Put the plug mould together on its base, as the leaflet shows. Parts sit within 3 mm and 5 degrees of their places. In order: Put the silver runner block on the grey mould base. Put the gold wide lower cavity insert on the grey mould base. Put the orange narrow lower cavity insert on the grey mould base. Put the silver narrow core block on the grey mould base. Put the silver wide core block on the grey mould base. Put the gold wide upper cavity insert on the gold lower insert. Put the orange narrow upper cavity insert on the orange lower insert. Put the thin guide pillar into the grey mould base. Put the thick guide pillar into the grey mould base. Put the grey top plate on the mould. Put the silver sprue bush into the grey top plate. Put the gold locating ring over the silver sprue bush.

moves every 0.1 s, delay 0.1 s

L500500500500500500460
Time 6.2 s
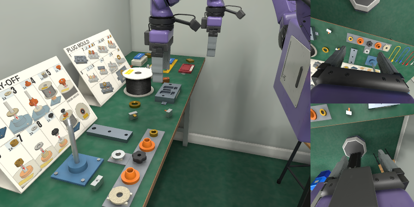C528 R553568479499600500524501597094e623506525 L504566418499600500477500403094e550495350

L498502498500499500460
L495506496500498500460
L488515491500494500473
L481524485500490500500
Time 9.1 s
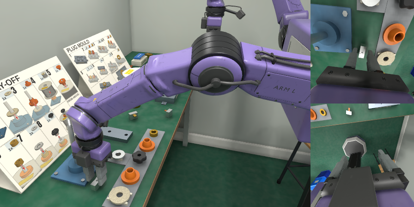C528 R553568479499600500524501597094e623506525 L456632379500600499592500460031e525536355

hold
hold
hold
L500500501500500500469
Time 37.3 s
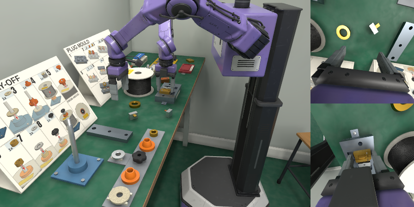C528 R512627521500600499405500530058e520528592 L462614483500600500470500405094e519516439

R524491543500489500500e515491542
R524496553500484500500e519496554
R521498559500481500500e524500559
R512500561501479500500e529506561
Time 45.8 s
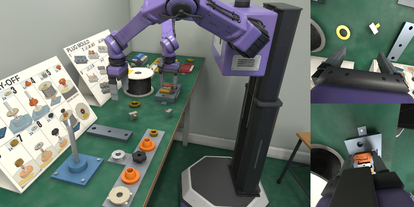C528 R516630535500600500595500469058e523548615 L462614483500600500470500405092e519516439

R500487501 L514502498500501500476
R500480510500503500500e507490512 L528505496500503500500e510492487
R499478521500506500536e514489522 L541508494500505500500e515488483
R498480539500512500500e525489537 L554511492500507500500e519486480
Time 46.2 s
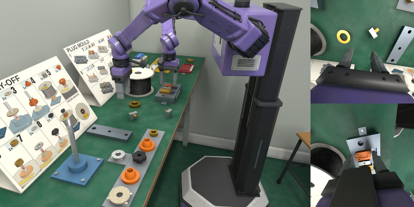C528 R516626537500600500595500467058e524546616 L467615482500600500468500405052e520514438

R496483552500518500500e535490546 L562511492500509500500e521483481
R495487562501523499500e544494551 L565511491500511500500e522484481
R494490566501526499500 L565511490500512500500e521485483
R494491566501527499500 L564512489499511499500e519487486
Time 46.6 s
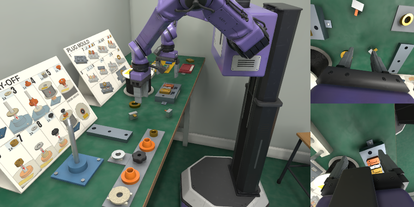C528 R514620554500600500586500449094e535543630 L487619479499600500458500409052e527509431

R493490565501527500500 L563513490500511499500e516488491
R494490561501524499500 L558515492500509499500e511490497
R495490556501520499500 L550516495500507500500e506492503
R497493543501513499500 L534517497
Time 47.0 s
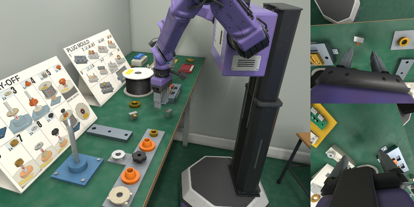C528 R512616575500600500567500426094e553543645 L508624476499600501447500415052e533505427

R497495530501508500500 L518516499500502499500
R498497516 L506512499500501499500
R498499507
hold
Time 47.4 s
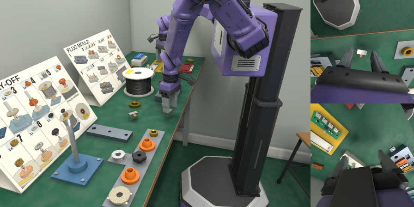C528 R512615585500600500559500420094e564545649 L514628475499600500445500417052e531505430

hold
hold
hold
L500500500
R499501500
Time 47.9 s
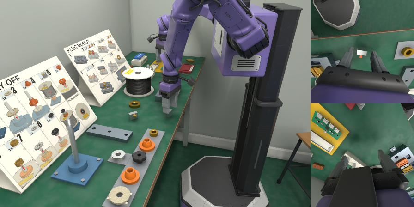C528 R512615585500600500559500419094e564545649 L514629475499600500445500417052e531505430

hold
hold
R500500501
hold
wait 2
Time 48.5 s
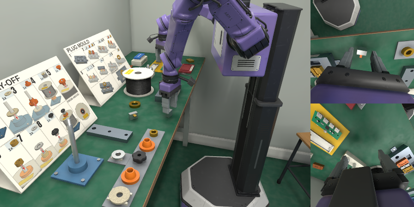C528 R511615586500600500559500419094e564545649 L514629475499600500445500417052e531505430

L500505500
L501510501
L501513501
L500513502
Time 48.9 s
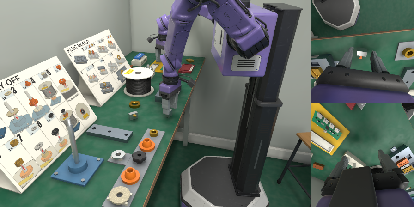C528 R511615586500600501559500419094e564545649 L514631475500600500445500417052e530505431

L500509501
hold
hold
hold
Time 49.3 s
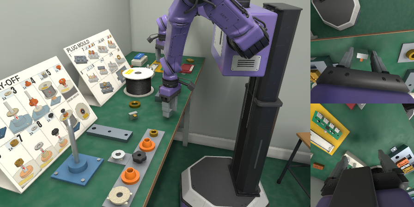C528 R511615586500600500559500419094e564545649 L514634476499600500445500417052e527507434

L500500500499501500460
L500500500499501500460
L500500500500500500460
L500500500500500500490
L500499500500500500490
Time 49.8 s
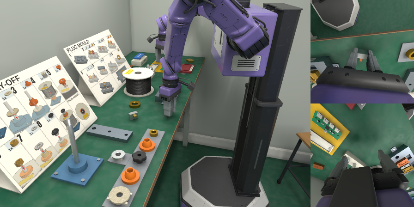C528 R511615586500600500559500419094e564545649 L514634476499600500444499417029e527507434

L500495500500500500490
L501489500
L501479500e516491486
L500472499e521488482
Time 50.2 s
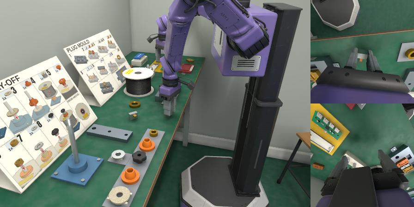C528 R511615586500600500559500419094e564545649 L514632476499600500444500417029e528506434

L500472499e520489483
L500478500e516492488
L500487500
hold
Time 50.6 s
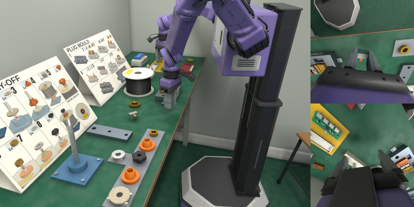C528 R511615586500600501559500419094e564545649 L514624475499600500444500417029e535502428

L500498500
hold
hold
L501496505
L502493512500499500500
